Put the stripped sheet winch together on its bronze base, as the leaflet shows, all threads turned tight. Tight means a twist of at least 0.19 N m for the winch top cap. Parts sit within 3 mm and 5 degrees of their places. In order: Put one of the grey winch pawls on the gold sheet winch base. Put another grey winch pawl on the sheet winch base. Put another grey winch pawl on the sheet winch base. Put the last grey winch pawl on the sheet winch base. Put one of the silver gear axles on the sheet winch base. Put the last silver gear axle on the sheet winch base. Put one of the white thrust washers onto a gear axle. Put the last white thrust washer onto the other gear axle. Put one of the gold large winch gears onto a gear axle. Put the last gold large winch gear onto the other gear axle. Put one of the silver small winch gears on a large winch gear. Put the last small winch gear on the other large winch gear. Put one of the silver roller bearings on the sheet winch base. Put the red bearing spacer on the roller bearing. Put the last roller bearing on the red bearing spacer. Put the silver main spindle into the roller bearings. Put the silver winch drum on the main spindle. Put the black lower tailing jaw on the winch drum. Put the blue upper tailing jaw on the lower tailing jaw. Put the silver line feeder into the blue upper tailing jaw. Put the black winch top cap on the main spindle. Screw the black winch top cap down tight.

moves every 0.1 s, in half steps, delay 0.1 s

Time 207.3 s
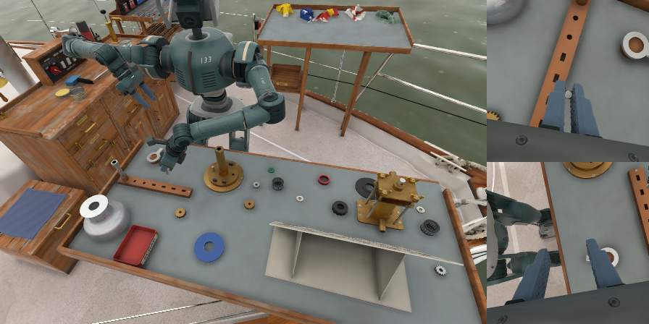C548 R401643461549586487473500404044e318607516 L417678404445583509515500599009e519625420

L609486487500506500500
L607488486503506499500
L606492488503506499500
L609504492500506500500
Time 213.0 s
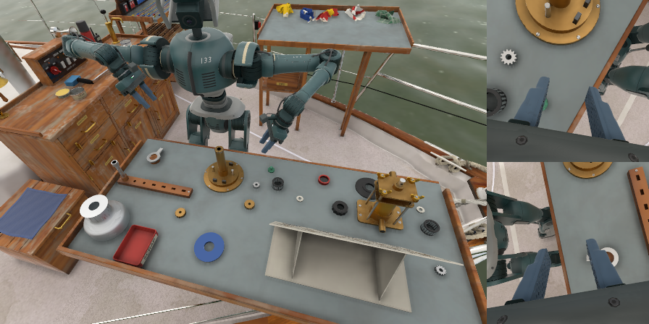C548 R401643461548587487473500404044e318607516 L510681430450587496491500600044e580627494

B499507500
R502500501 B499511500
B498515500
B497519500
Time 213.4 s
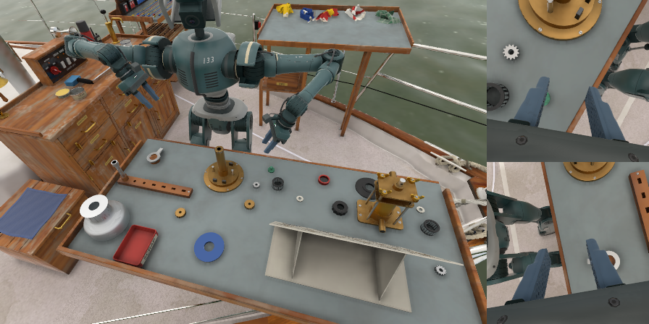C548 R404643460548586487473500404044e320607515 L513681430450587496491500600044e583627493

B497522500
B497525500
B496528500
B496530500
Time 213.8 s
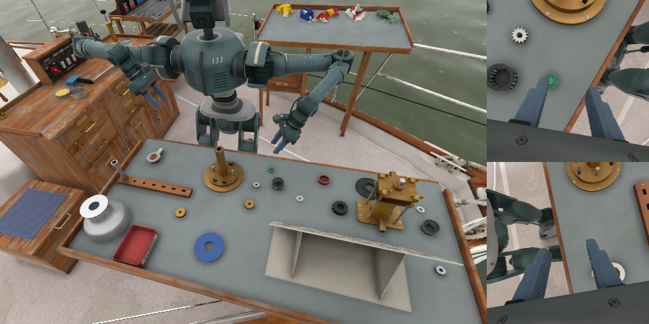C548 R414643459548586487473500404044e329607514 L523681429450587496491500600044e592627492

B495532500
B495535500
B495537500
B495538500
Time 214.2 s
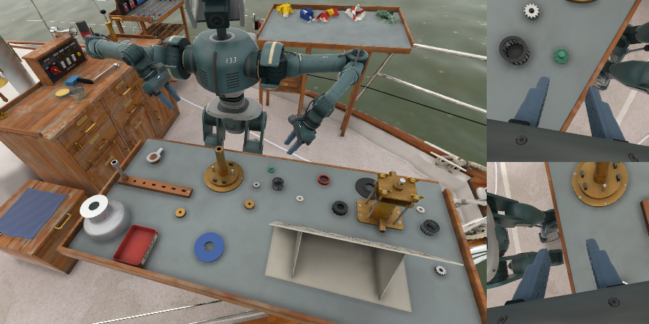C548 R428643458549586487473500404044e343607513 L537681427450587496491500600044e605627491

B495538500
B494540500
B494541500
B495540500
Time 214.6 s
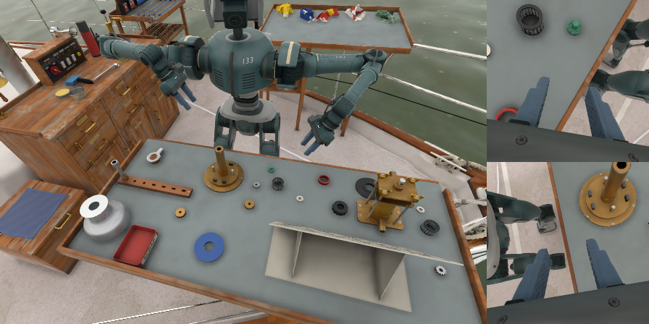C548 R445643455548586487473500404044e359607511 L553681425450587496491500600044e622627489

B495539500
B495538500
B494538500
B495537500
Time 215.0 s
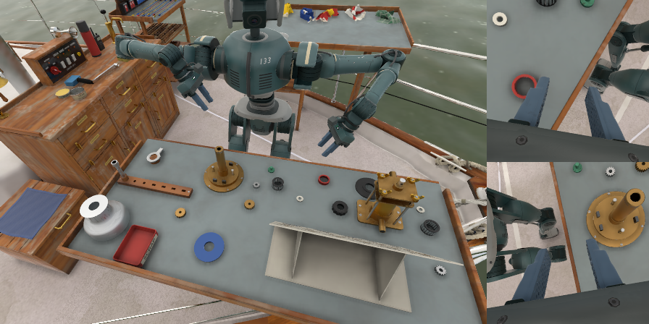C548 R461643453548587487473500404044e376607508 L570681423450587496491500600044e638627486

B495536500
B496533500
B496530500
B496527500
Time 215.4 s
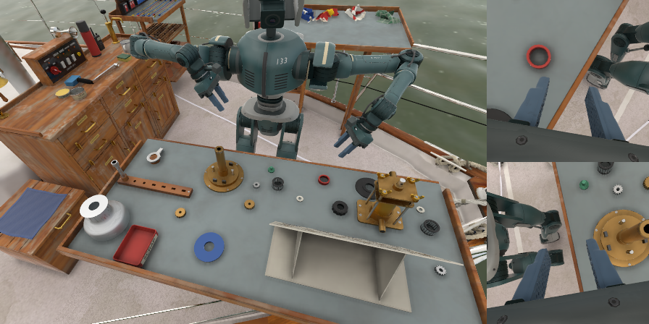C548 R476643451548587487473500404044e391607506 L585681421450586496491500600044e653627485

B496525500
B497522500
B498519500
B498515500
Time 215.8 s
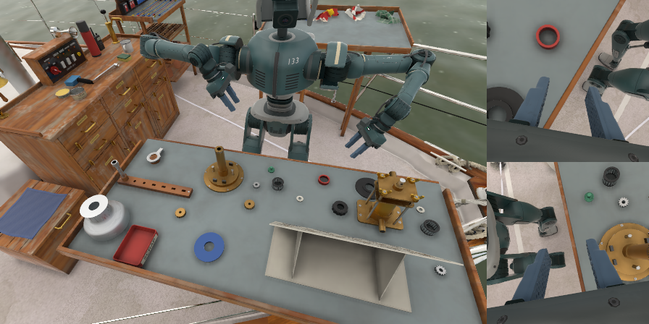C548 R486643450548587487473500404044e402607505 L595681419450586496491500600044e664627483

B498511500
B499507500
B499504500
hold
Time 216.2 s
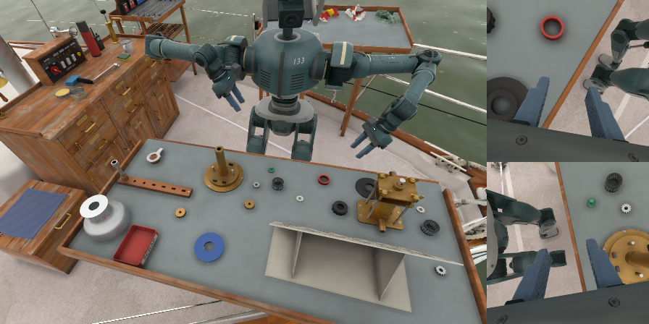C548 R490643450548587487473500404044e407607504 L599681419450586496491500600044e669627483

hold
hold
hold
hold
hold
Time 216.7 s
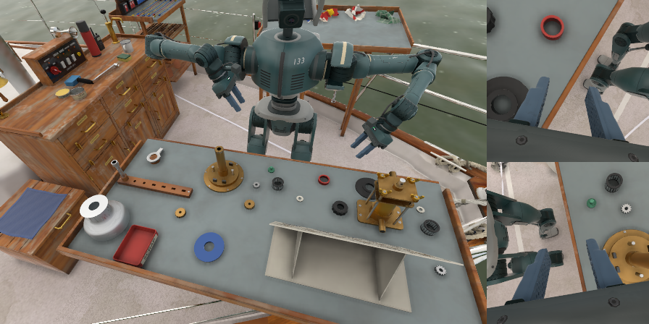C548 R490643450548587487473500404044e407607505 L599681419450587496491500600044e669627483

R514514485 L518506487
R528530465 L539512470
R544546448 L560520456
R550552440 L570522450
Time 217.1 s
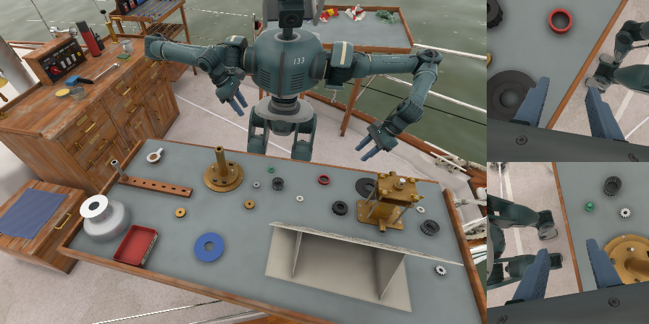C548 R494647445548587487473501404044e408606500 L604682415450587496491500600044e669627482

R553556437 L574524445
R554556435497500501500e543486412 L573524442
R555556434 L572526440
R555556434 L573524438
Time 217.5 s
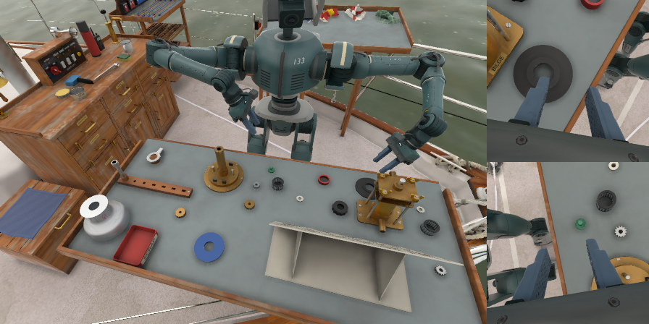C548 R506659432548587487474500403044e415603481 L620687403450586496491499600044e669627477

R555558434 L568524435
R553558435 L565524432
R553558433 L564524429
R555556434 L564524429
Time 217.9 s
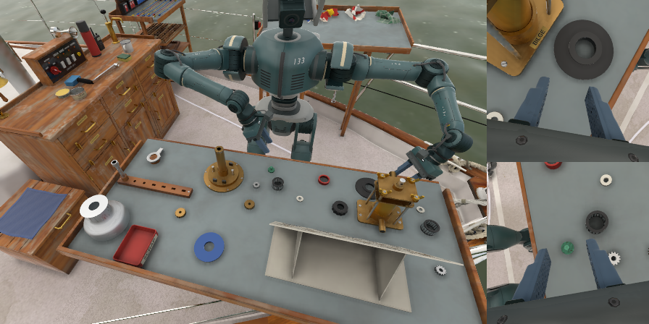C548 R517671418548587487474500404044e426606464 L634692389450586496491499600044e667628466

R555556434 L562522428498500499500
R555556434 L560522429
R555556434e570534448 L555520434
R555556434499500502500e572538453 L545518444e456514422
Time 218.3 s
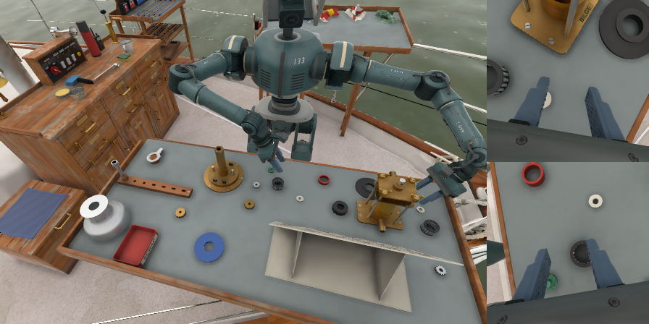C548 R529683404549587487474501404044e440613450 L647697374450586496492500600044e661631450

R553556433e574546459 L528510467
R553554435
R549548442498500499500
R542540452 L502500501
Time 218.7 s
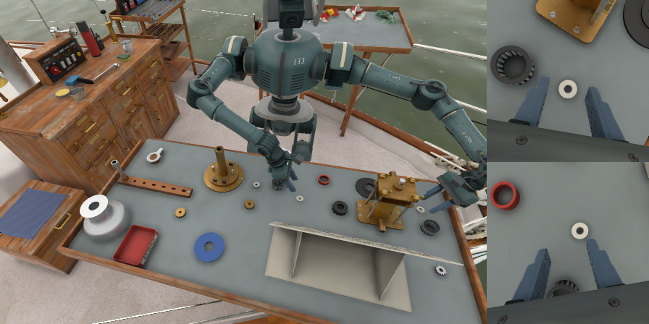C548 R540695390548587488474501403044e455623441 L651699368450586496492500600044e655633439

R524524469
hold
R501500498
hold
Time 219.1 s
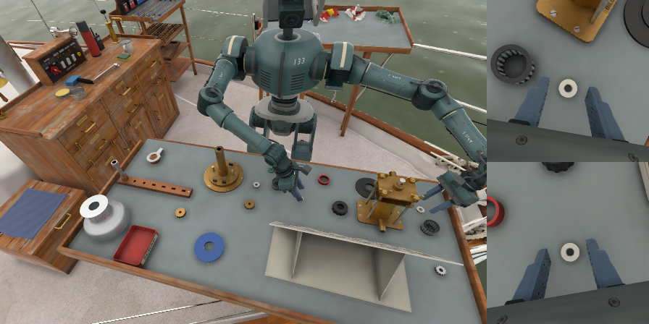C548 R545699385548587487474500403044e464629439 L652699368450586495491500600044e655633440

R500504500
R505520498
R512536499
R509536500
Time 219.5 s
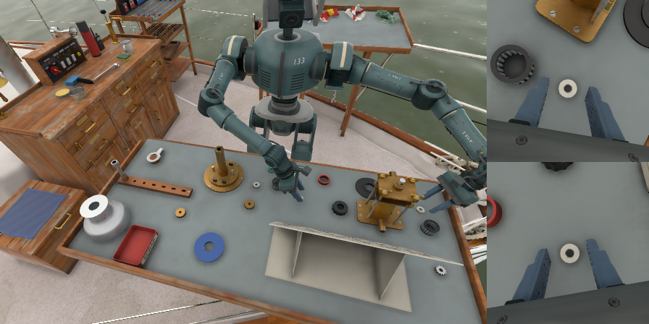C548 R546702385548587487474500403044e464630439 L651699368450587495491500600044e655633440

R503524499
R500514500
R500512500
hold
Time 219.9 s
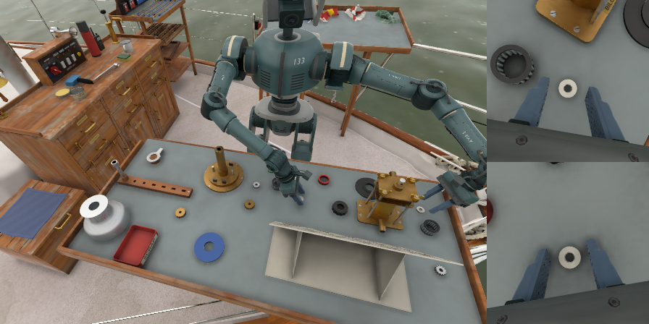C548 R546707385548587487474500403044e466634438 L651699368450587495491500600044e655633440

hold
R500502500500500500473
hold
hold
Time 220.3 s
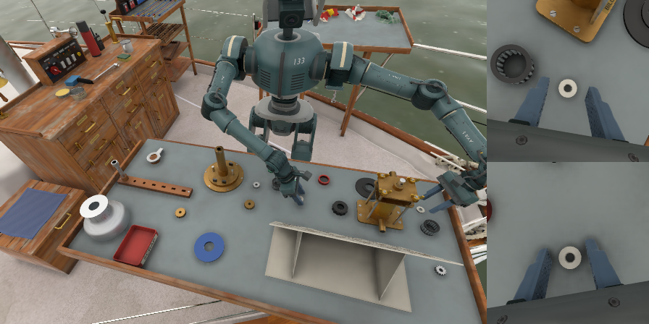C548 R547707385548587487474500403037e466635438 L651699368450587495491500600044e655633440

hold
hold
hold
R500498500
R498482499
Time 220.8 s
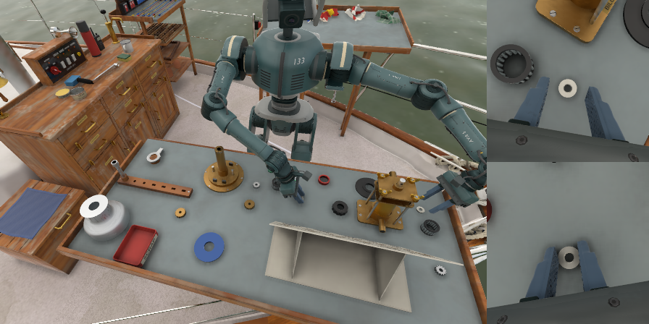C548 R546707385548587487474500403024e466635438 L652699368450587495491500600044e655633440

R491460500
R471446504
R448442506
R427444508
